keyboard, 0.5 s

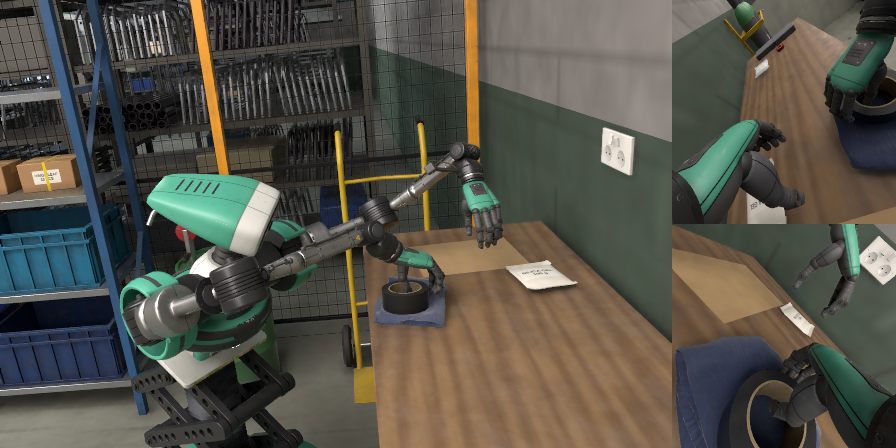R 151 601 1261, 14 99 4, 94 -15 31, 40, tips 15 20 125, 21 75 126, 4 74 126, -12 71 121, -27 75 109. L 305 507 1343, 0 100 1, -15 -1 99, 77, tips 15 -1 124, 21 -93 126, 4 -93 125, -13 -93 121, -27 -94 107. Camera 642, -3 31 95, 100 10 0

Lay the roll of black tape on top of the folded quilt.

R> a2 r22
